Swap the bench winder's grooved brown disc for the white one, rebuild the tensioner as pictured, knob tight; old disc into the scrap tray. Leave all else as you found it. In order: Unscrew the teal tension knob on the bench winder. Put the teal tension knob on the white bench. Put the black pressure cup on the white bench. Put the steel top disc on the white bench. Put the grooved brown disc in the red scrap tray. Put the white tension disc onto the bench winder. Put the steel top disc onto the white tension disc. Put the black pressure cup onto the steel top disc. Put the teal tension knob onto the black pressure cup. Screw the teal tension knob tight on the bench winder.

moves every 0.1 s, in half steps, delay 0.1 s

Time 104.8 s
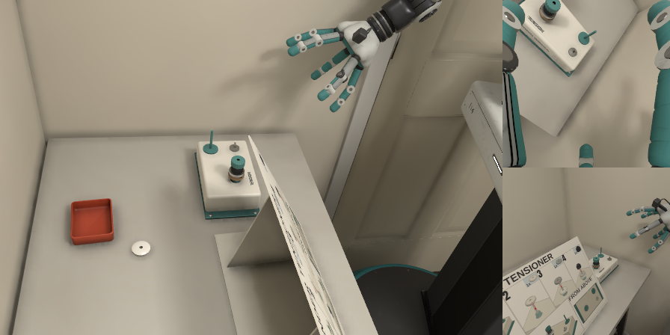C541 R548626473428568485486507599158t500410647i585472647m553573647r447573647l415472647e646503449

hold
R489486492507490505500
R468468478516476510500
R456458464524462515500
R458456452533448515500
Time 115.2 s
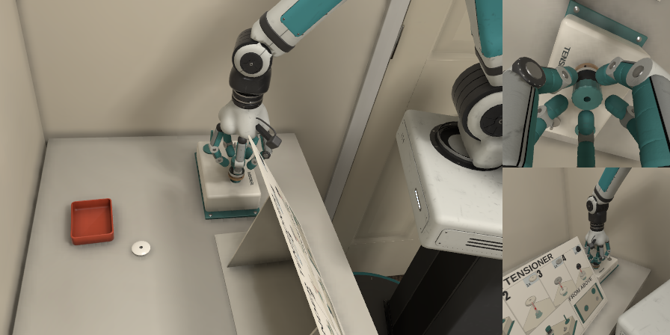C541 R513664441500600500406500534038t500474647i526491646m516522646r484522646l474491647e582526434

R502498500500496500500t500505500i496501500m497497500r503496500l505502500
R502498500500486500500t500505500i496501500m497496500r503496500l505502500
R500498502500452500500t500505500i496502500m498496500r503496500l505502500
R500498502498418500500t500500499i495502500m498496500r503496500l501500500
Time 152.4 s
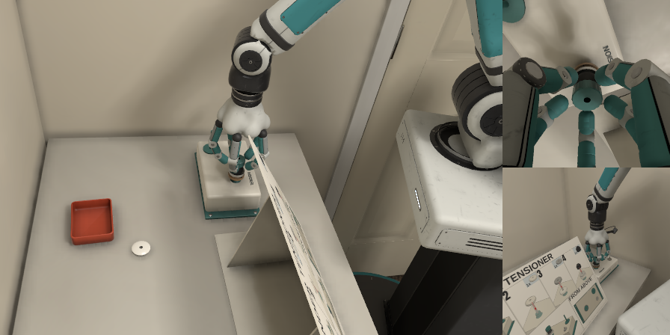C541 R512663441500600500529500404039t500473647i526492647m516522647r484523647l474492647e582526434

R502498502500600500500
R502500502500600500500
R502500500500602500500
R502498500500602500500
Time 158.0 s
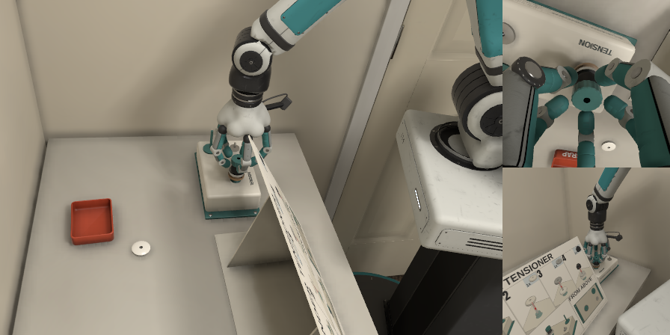C541 R512663441500600500460500409039t500473646i526492647m515522646r484522646l474492646e583526434

hold
R502498500498504500500
hold
hold
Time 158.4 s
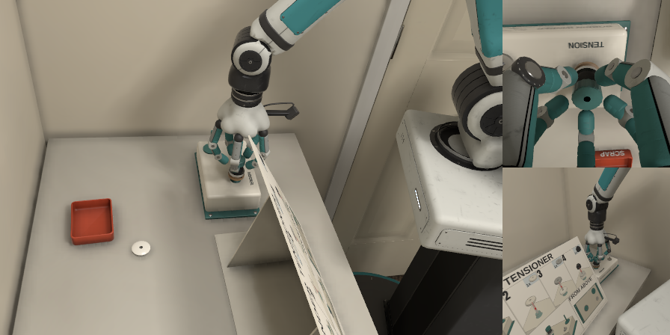C541 R512663441500600500429500430038t500473646i526492647m515522646r484522646l474492646e582526434

R504498501500498500500t500501500i498501500m500499500r501499500l501500500
R504496501t500505500i495502500m498497500r503497500l504501500
hold
R502496500500498500500t500505500i495502500m497497500r502497500l504501500
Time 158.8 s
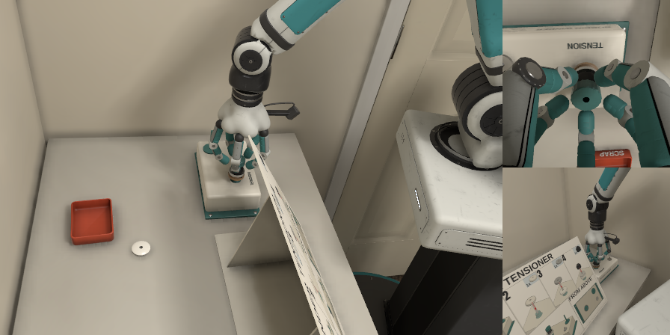C541 R513662441500600500429500429036t500474646i524492647m515521646r485521646l475492646e583526434

Rt500505500i495501500m497497500r502496500l504501500
R502498502t500505500i495501500m497496500r502496500l504501500
R502498502500496500500t500499500i497501500r503496500l499500500
R502500502500486500500t500501500m500499500r501500500l501500500
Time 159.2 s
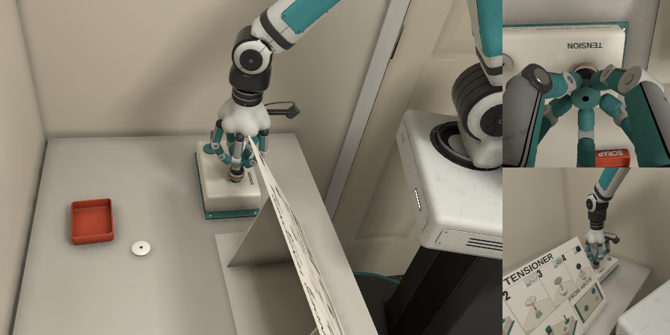C541 R513662441500600500430500429026t500480647i520494647m512517647r487517647l479493647e583526434

R502500502500452500500t500506497i491502495m496494496r504494496l508503496
R502498502500416502500t500512494i485504491m492489492r508489492l515505492
R502498502500400502500t500514492i480505488m489485489r511485489l519506489
R500496502500398500500i481505489m490486491r511486491
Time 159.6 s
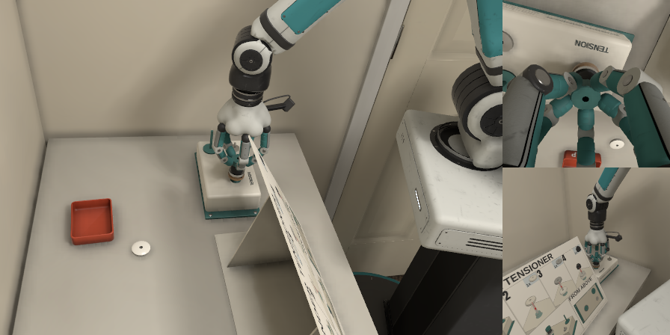C541 R513662441500600500460500408024t500480647i518495647m511516646r488516646l480493646e583526434

R500494500500398500500l518506490
R502496500498398500500t500513494i481504490
R502496502498398500500
R502496502500398500500
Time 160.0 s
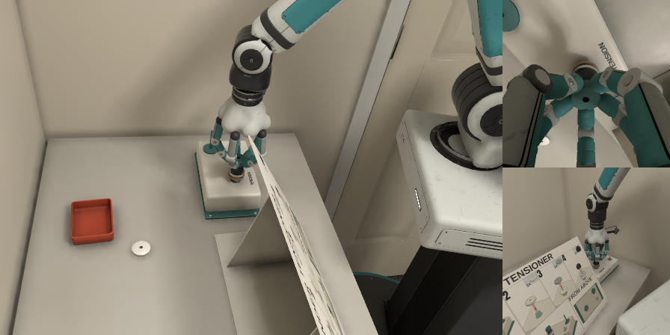C541 R513662441500600500536500407023t500481646i518495646m511516646r488516646l480494646e583526434

R502498500500398502500
R502498500500404500500
R502498502500440500500
hold
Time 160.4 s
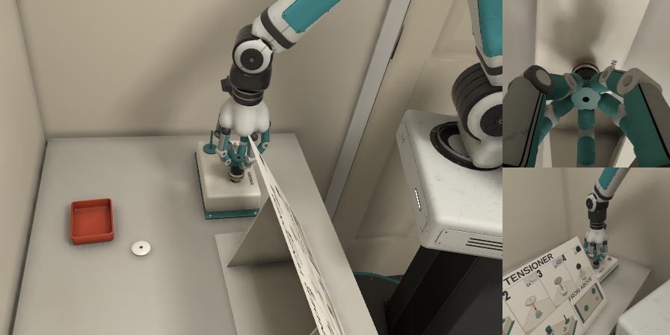C541 R513661441500600500591500458023t500481647i518495647m512516646r488516646l480494646e583526434

hold
hold
R502482500t500513493i481503489m489487491l517505491
R500466500
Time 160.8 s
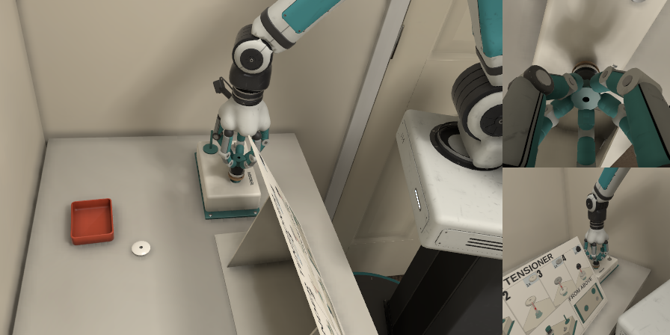C541 R513662441500600500594500466023t500481647i518495647m512516646r488516646l480494646e583526434

R485458494500504500500
R462460488500510500500
R436470479500518500500
R417482472500524500500
